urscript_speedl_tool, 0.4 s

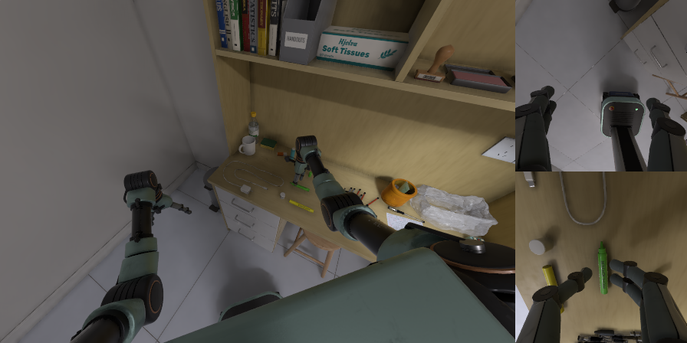R 205 698 537, 3 100 -2, 48 1 88, 25, tips 0 -22 146, 12 20 147, -12 20 147. L -366 670 325, 0 100 0, 96 0 28, 126, tips 0 75 145, 12 -74 147, -12 -74 147. Camera 1512, 0 76 65, 100 0 0

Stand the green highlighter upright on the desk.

speedl(in_tool([0.004, 0.005, 0.025, 0.00, 0.00, 0.00]), a=5) # right
rq_move(205) # right
set_thumb([0.000, 0.000, 0.000]) # right
set_index([0.000, 0.000, 0.000]) # right
set_middle([0.000, 0.000, 0.000]) # right
speedl(in_tool([0.000, 0.000, 0.000, 0.00, 0.00, 0.00]), a=5) # left
rq_move(0) # left
set_thumb([0.000, 0.000, 0.000]) # left
set_index([0.000, 0.000, 0.000]) # left
set_middle([0.000, 0.000, 0.000]) # left
